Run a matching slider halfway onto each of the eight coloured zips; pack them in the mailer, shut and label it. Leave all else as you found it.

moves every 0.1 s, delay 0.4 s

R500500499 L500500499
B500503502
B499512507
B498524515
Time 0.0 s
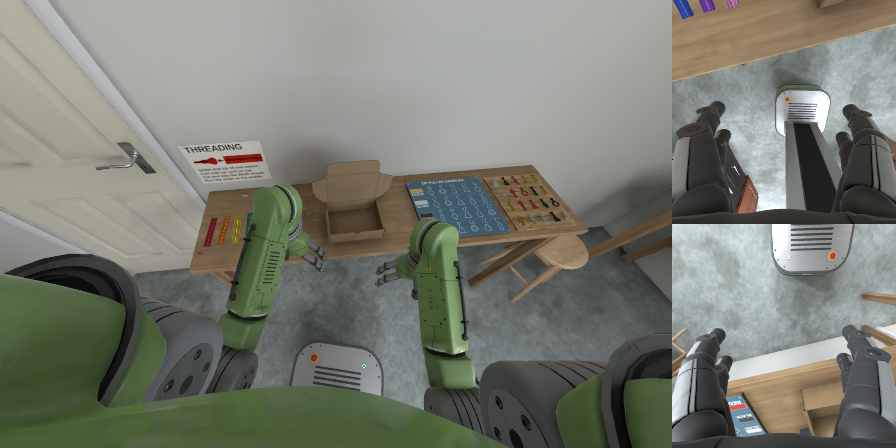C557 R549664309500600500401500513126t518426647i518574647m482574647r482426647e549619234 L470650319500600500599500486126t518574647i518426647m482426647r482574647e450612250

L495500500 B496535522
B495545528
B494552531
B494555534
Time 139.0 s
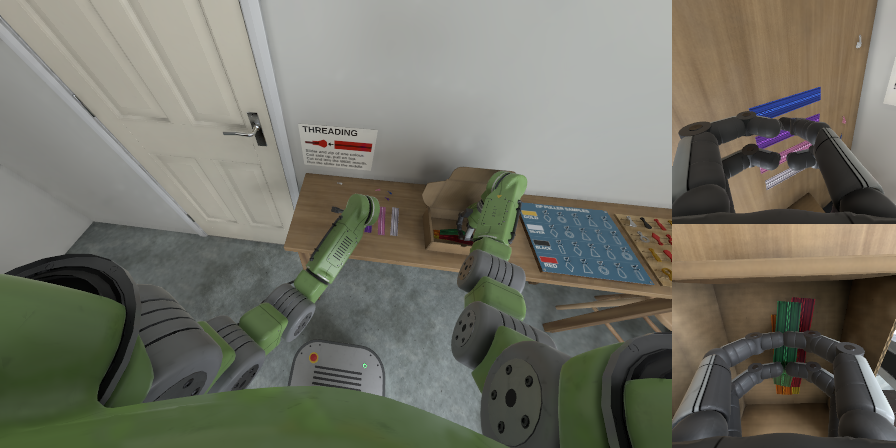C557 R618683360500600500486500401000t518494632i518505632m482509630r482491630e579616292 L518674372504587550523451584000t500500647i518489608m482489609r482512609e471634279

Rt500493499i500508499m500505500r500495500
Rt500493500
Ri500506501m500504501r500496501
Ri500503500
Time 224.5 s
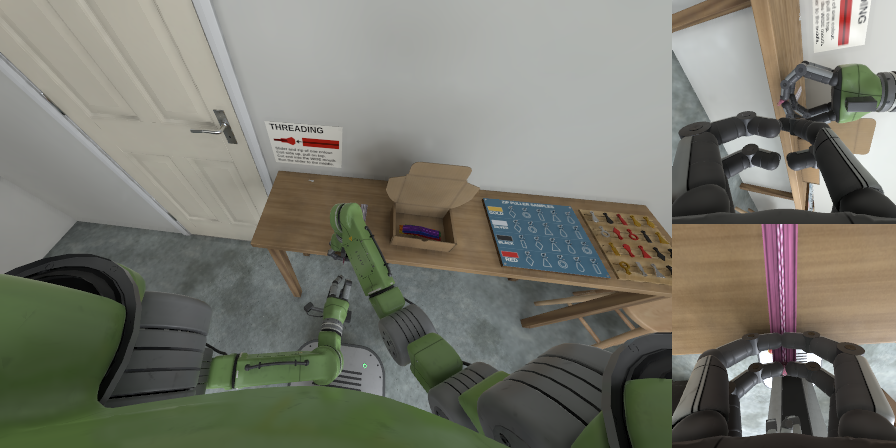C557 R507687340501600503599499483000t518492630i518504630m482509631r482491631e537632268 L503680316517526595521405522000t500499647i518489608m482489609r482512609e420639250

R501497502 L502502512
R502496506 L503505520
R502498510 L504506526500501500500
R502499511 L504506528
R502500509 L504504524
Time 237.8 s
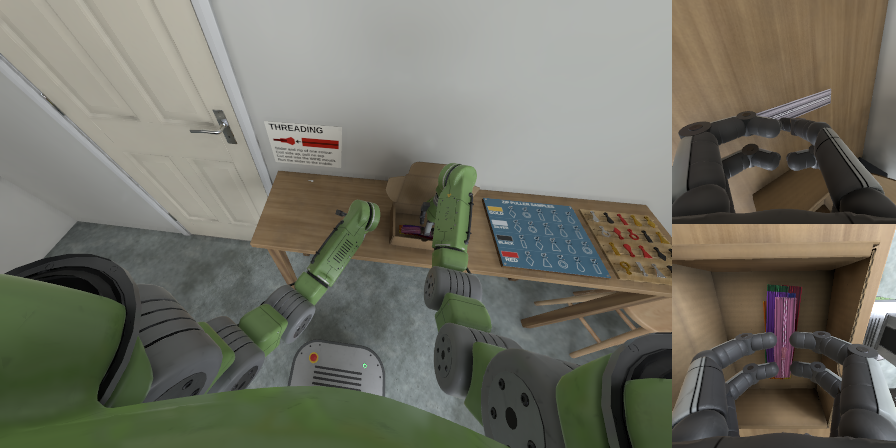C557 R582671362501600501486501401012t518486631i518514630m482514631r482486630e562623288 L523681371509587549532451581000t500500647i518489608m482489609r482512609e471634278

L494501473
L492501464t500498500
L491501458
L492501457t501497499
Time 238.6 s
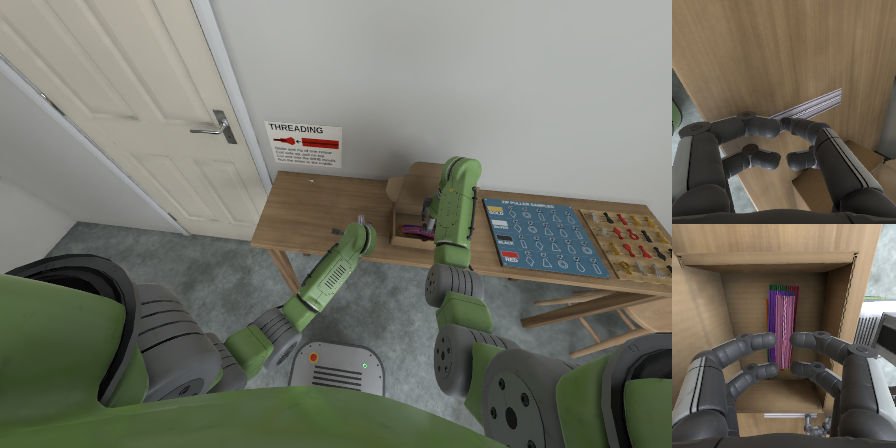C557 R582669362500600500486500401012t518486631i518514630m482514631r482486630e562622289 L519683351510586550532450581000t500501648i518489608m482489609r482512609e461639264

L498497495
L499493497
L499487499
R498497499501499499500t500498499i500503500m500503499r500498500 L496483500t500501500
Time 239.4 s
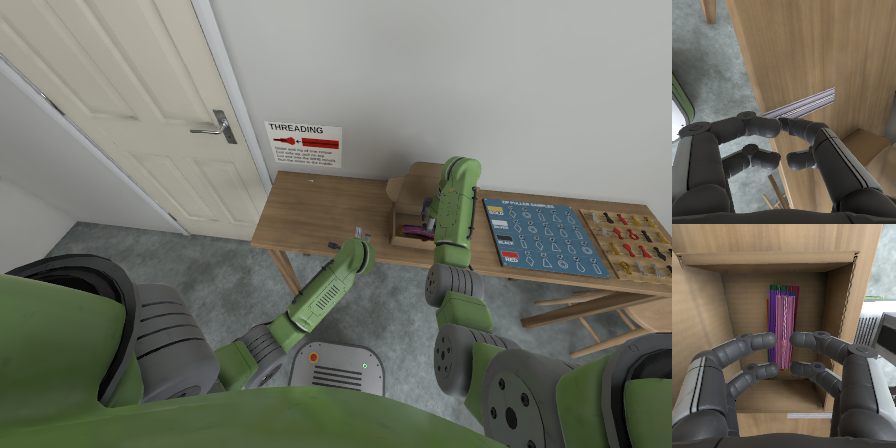C557 R582669362501600501487501401013t518485631i518514630m482514631r482486630e562622289 L517679342510587549532451581000t500498646i518489608m482489609r482512609e456639258

R455500512510481474500 L451493512494495500500
R457501512509481472500 L452493513494495501500
R460504513508482471500 L453494512494494501500
R462508514507484471500 L453494512494494501500
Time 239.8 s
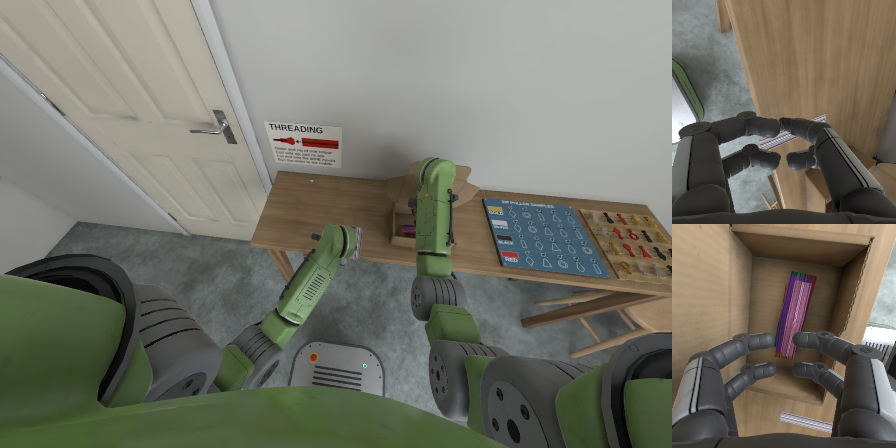C557 R569664367526595518511515402018t518483631i518517630m482517630r482483630e550628282 L499675346507591542526458587000t500500646i518489608m482489609r482512609e454638257

R467513516506486471500 L452493512494495502500
R473517516504488473500 L452493512494495502500
R481516513502491480500 L453493512494494501500
R489512509502495487500 L455493511494494501500
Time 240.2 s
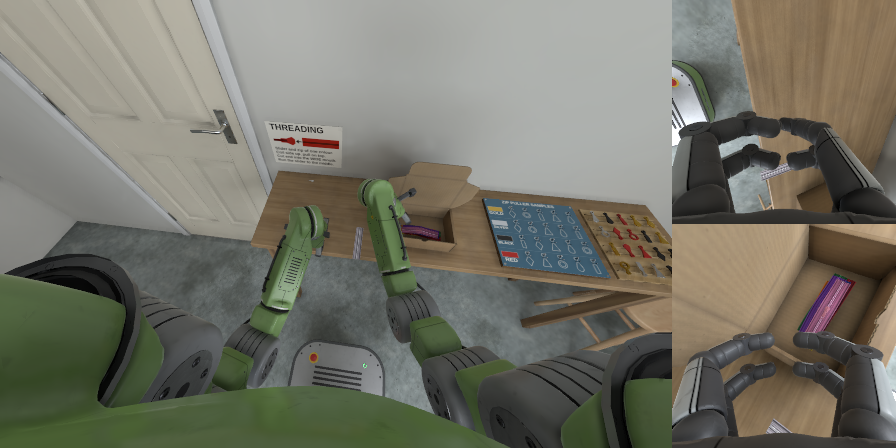C557 R550666374559570541546512412018t518483631i518517630m482517630r482483630e538632276 L476672352504594533519467593000t500500646i518489608m482489609r482512609e454636260

R496506504501497493500 L462494509495495502500
R500501500 L471495507496497502500
L481496504498498501500
L490497501499498501500
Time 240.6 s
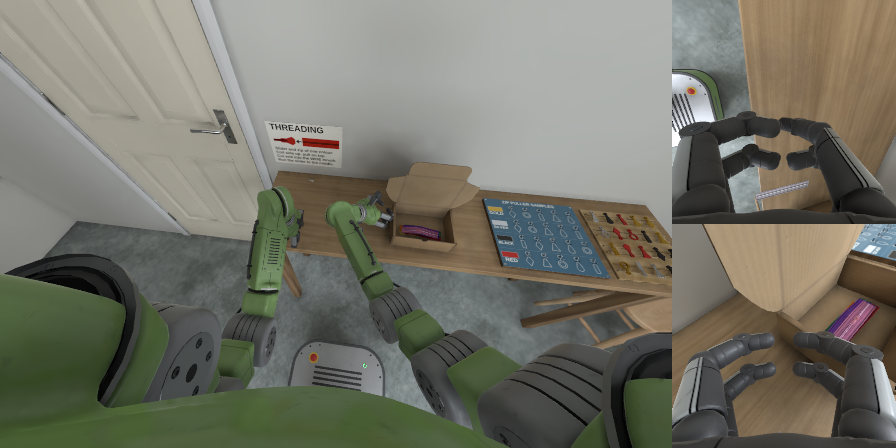C557 R543671380570551550557501418018t518483631i518517630m482517630r482483630e532632278 L458669357501597525512475596000t500500646i518489608m482489609r482512609e453633268

hold
L500499500
hold
hold
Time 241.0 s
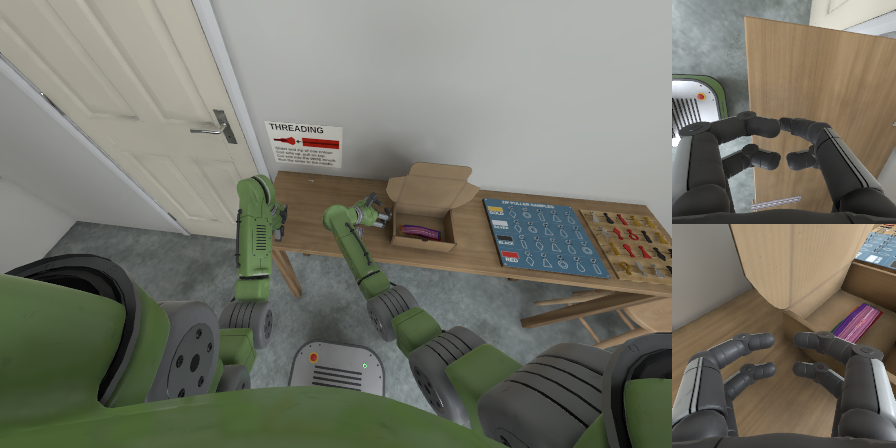C557 R543672380570550551559500419018t518483631i518517630m482517630r482483630e531632278 L448668359499598521509479597000t500500646i518489608m482489609r482512609e451631273

hold
hold
R502499499 L501499498
R503500499 L502499498
hold
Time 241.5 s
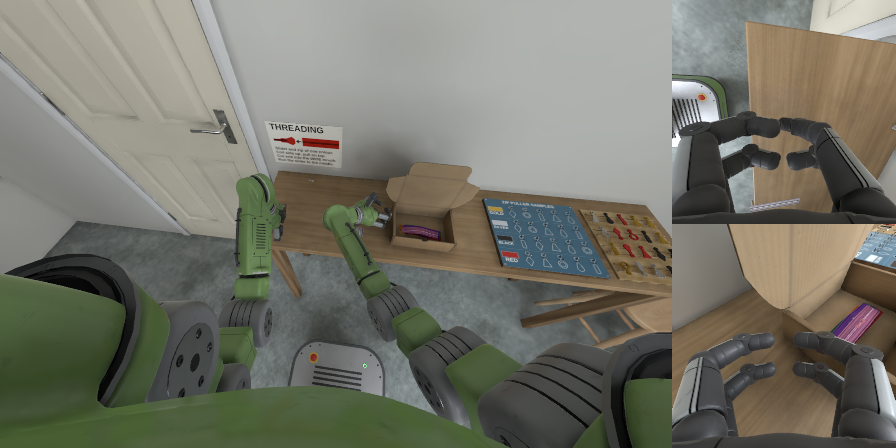C557 R543672380570550551559500419018t518483631i518517630m482517630r482483630e531632278 L448668359499598521508480598000t500500646i518489608m482489609r482512609e451631273

hold
hold
B501502500
B504508500
B509518500
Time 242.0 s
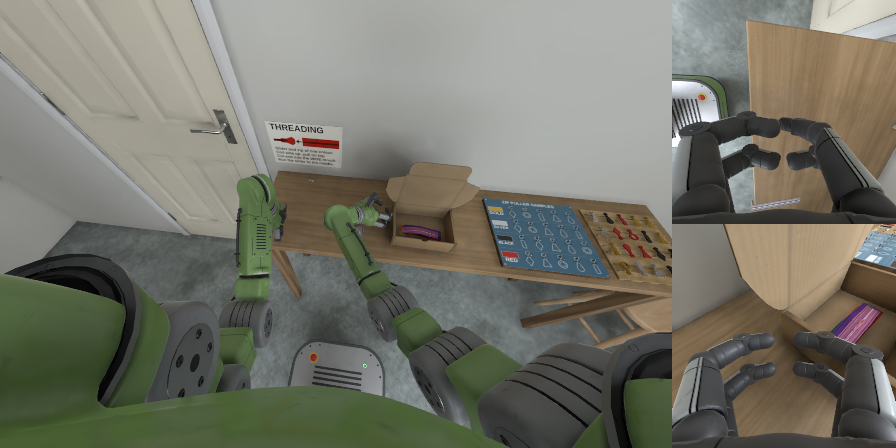C557 R544672380570550551559500419018t518483631i518517630m482517630r482483630e531632278 L448668359499598521508480598000t500500646i518489608m482489609r482512609e451631273

B514527499
B518535499
B522543500
B525549500
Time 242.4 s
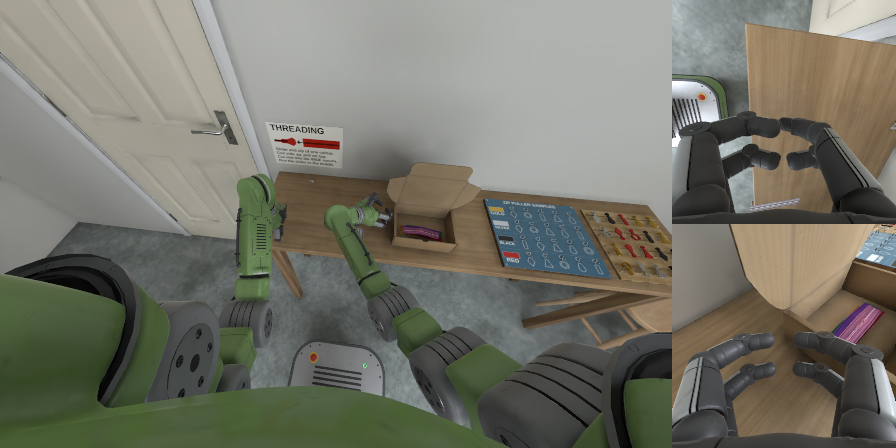C557 R543672381570550551559500419018t518483631i518517630m482517630r482483630e529632280 L447667360498598521509479597000t500500646i518489608m482489609r482512609e449631274

B527553499
B528556499
B529558499
B530559499
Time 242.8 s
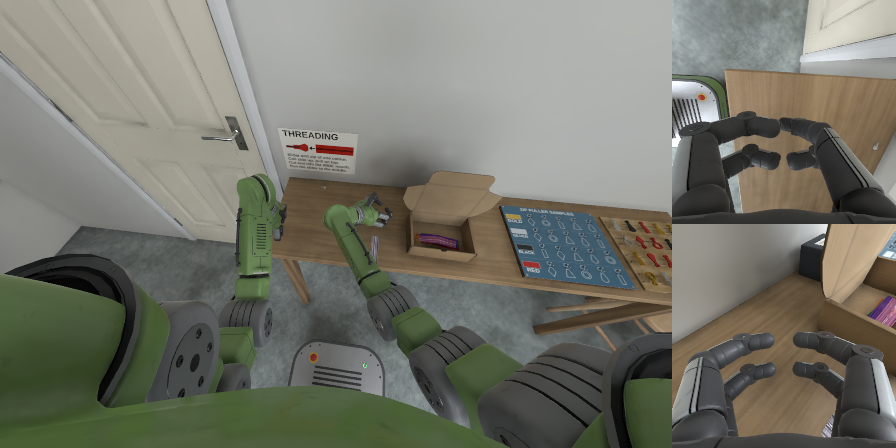C557 R543672380570550551559500419018t518483631i518517630m482517630r482483630e531632279 L448668359498598521508480598000t500500646i518489608m482489609r482512609e451631273

B530558499
B528555500
B526551500
B523546499
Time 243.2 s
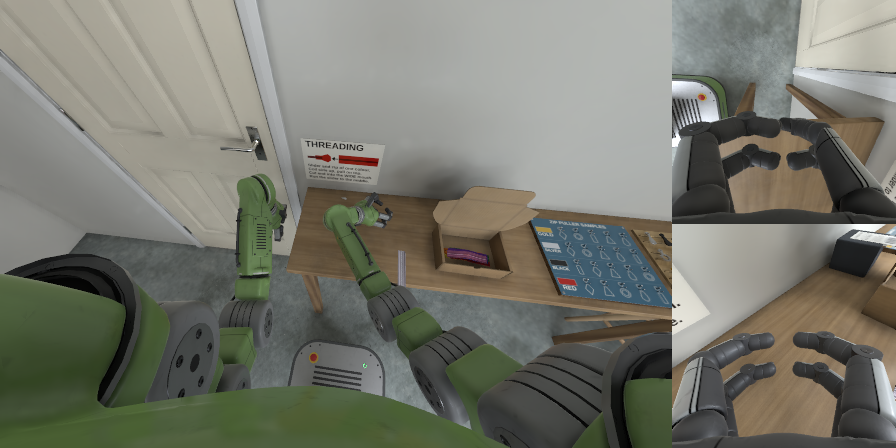C557 R544672380570550551559500419018t518483631i518517630m482517630r482483630e531632279 L448668359499598521508480598000t500500646i518489608m482489609r482512609e451631273

B520539499
B516531500
B511523500
B507514500
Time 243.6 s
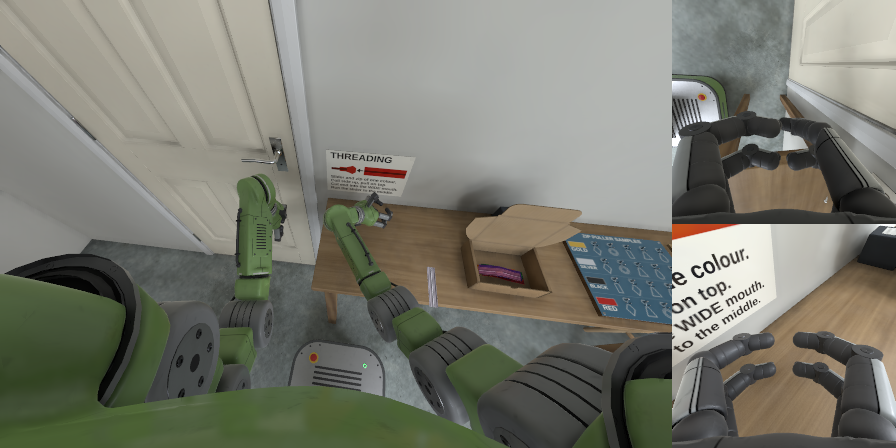C557 R544672380570550551559500419018t518483631i518517630m482517630r482483630e533632277 L448668358499598520508480598000t500500646i518489608m482489609r482512609e452631272

hold
hold
R502500498 B500500500
R500507497
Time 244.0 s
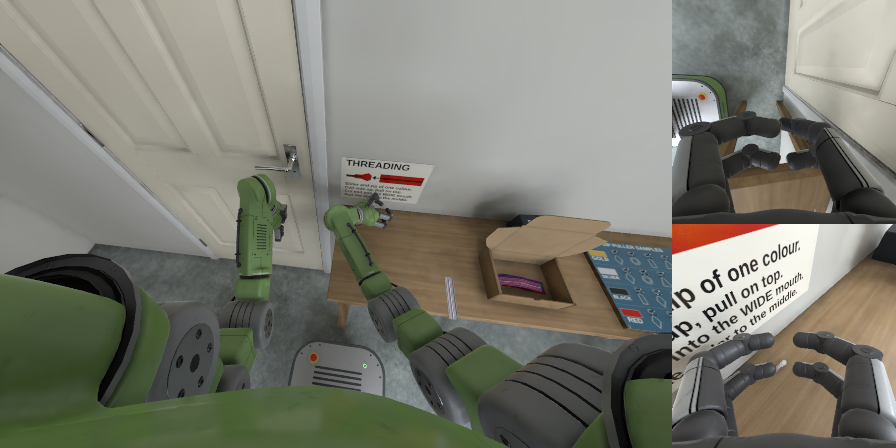C557 R545672379570550550558500419018t518483631i518517630m482517630r482483630e533632277 L449668358499598520508480598000t500500646i518489608m482489609r482512609e452631271

R497515498
R497517498
R499514497
R501507497
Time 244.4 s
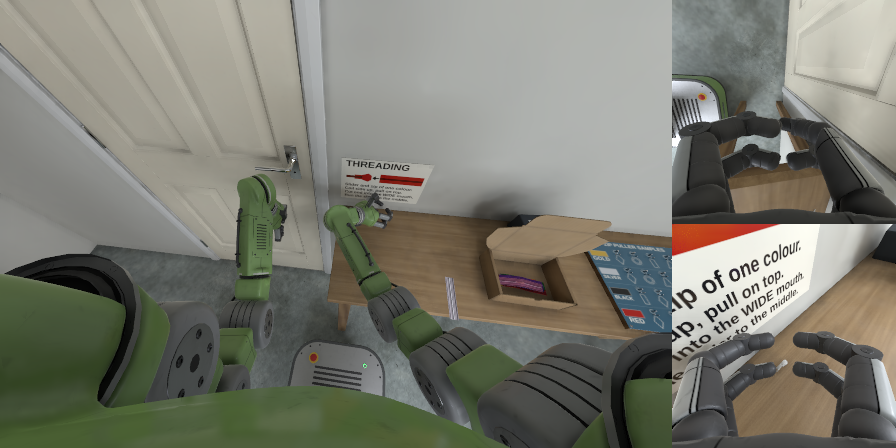C557 R543673380570550551558500419018t518483631i518517630m482517630r482483630e531632279 L448668359498598521509479597000t500500646i518489608m482489609r482512609e450631273

hold
hold
hold
hold
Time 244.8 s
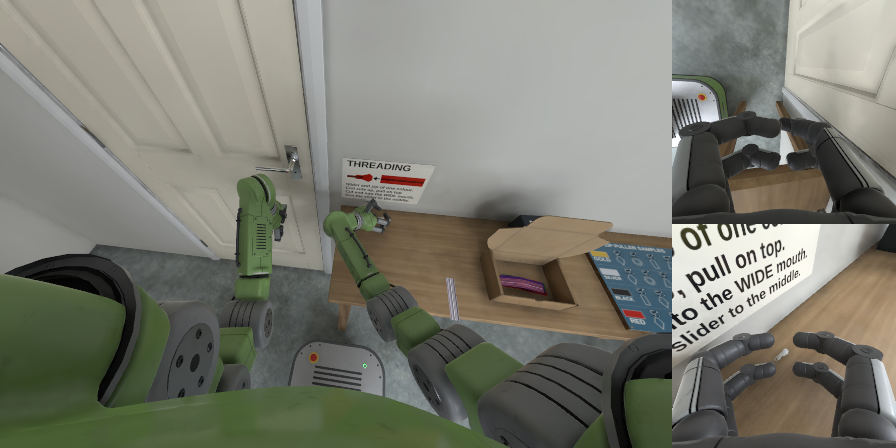C557 R543679379570550551558500419018t518483631i518517630m482517630r482483630e531633278 L448668359499598520508480598000t500500646i518489608m482489609r482512609e451631272

hold
R500499499
R500499500
hold
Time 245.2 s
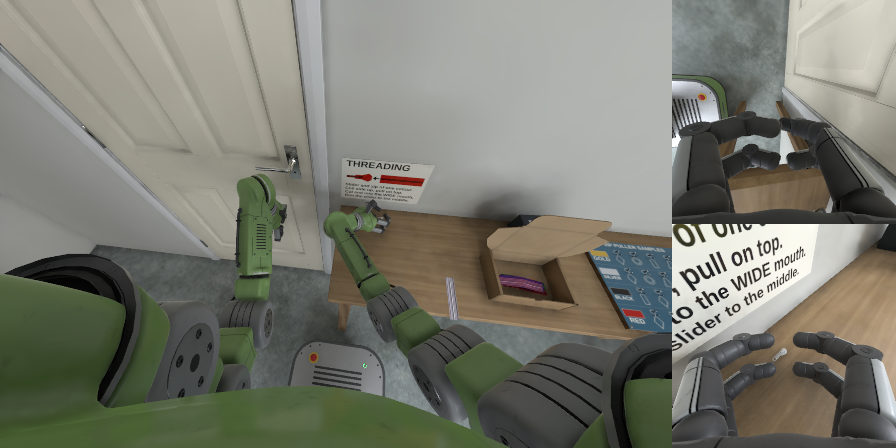C557 R543679379570550551559500419018t518483631i518517630m482517630r482483630e531633278 L448668359499598521508480598000t500500646i518489608m482489609r482512609e451631273

R500499499
hold
hold
R507504502
R512508506
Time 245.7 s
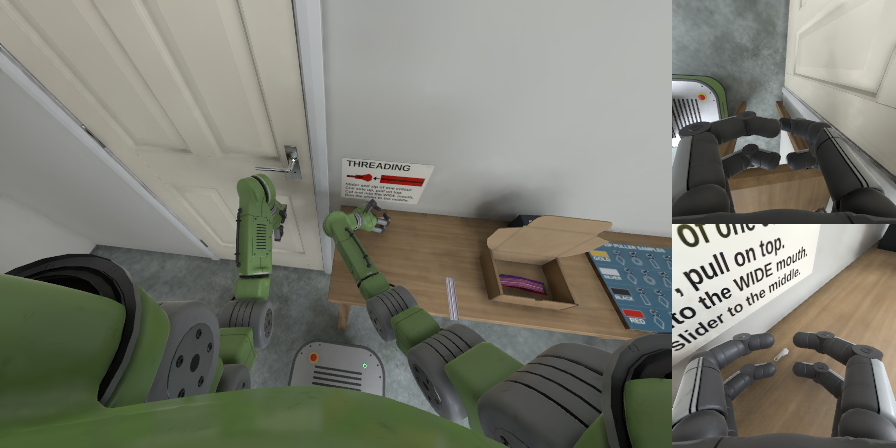C557 R543679379570550551559500419018t518483631i518517630m482517630r482483630e531633279 L448668359499598521508480598000t500500646i518489608m482489609r482512609e451631273

R511507506
R508504505
R506503503
R505503501
R504503500r500499502
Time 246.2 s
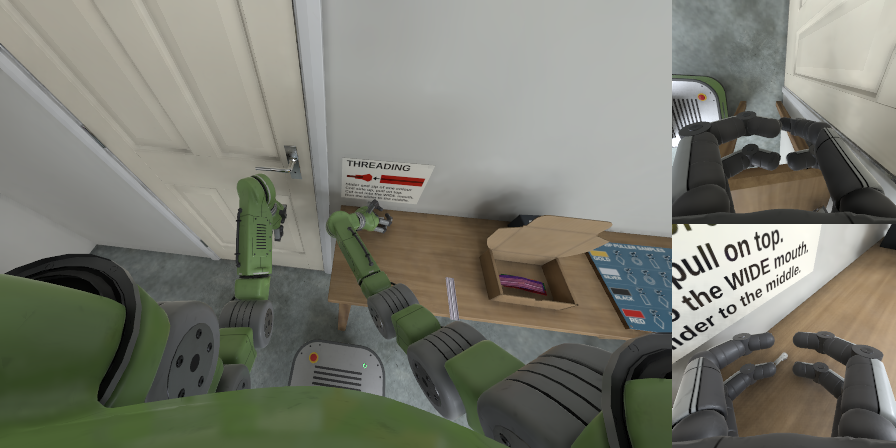C557 R547682382570550551558500419018t518483631i518517630m482517630r482483630e532632280 L448668359499598521508480598000t500500646i518489608m482489609r482512609e451631273

hold
R503503499500500500500r500498503
Rt500503500i500497500m500498500r500500503
Rt500505500i500495500m500496500r500502502
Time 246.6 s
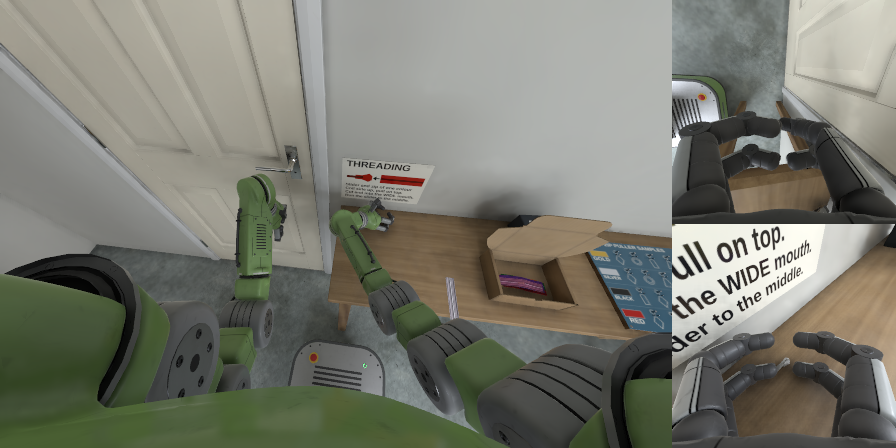C557 R548682383570550551559500419018t518483631i518517630m482517630r482484628e532632282 L448668359499598521508480598000t500500646i518489608m482489609r482512609e451631273

Rt500505500m500496500r500503502
Rt500504500i500495500m500495500r500503502
Rt500503500i500495500m500495500r500503502
R502503497t500503500i500495500m500495500r500503502
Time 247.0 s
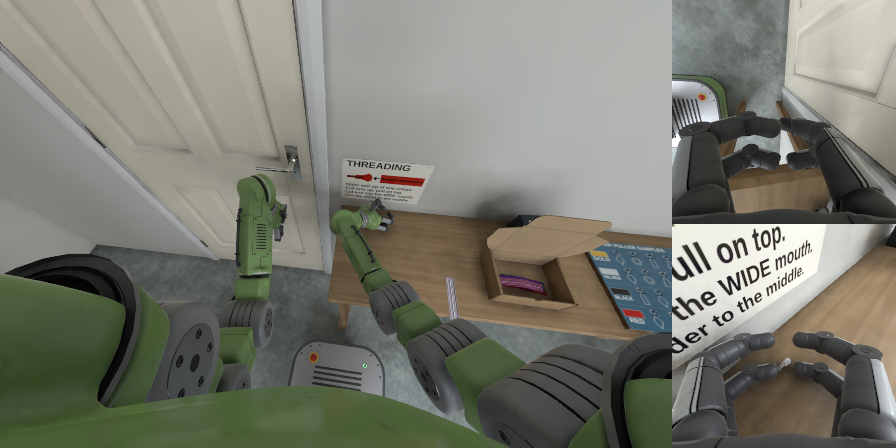C557 R548682383570550551559501419013t518486631i518515630m482515630r482486629e533632282 L448668359499598521508480598000t500500646i518489608m482489609r482512609e451631273

Rt500504500i500495500m500495500r500503501
Rt500504500i500495500m500495500r500504501
Rt500504500m500496500r500504501
hold
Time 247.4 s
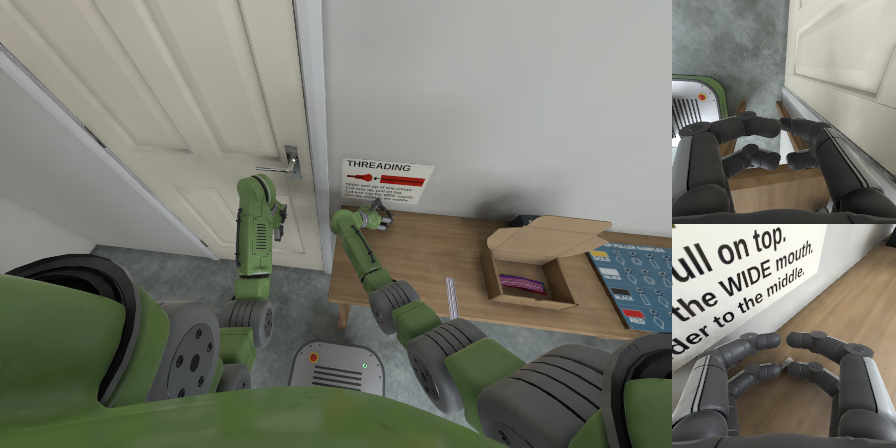C557 R548682383570550551559501419003t518491631i518509631m482510630r482488629e532632282 L448668359499598521508480598000t500500646i518489608m482489609r482512609e451631273

Rr500505500
Rm500498500r500505500
Rr500506500
R503503497t500502499
R503499497t500503498i500496498m500497499r500502499
R502494496i500495497m500496498r500502498
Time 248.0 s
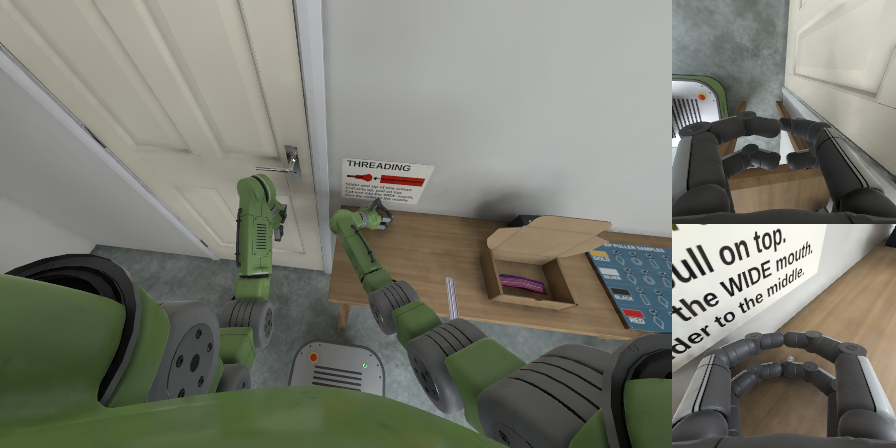C557 R548682383570550551559501419000t518494632i518507632m482506630r482490631e533632282 L448668359499598521508480598000t500500646i518489608m482489609r482512609e451631273

R499493487t500503498
R497496476t500503498i500495497
R496497466
R495499462
